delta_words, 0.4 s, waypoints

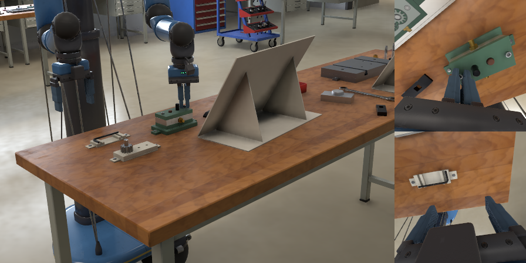R -368 440 1489, 0 100 0, -72 0 -69, 94. L -55 499 1653, 0 100 0, -100 0 -8, 9. Base. Camera 571, -1 34 94, 100 3 0

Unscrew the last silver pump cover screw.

R right 0 tipaway 0 L down 1 ccw 1 open 15 B500500500
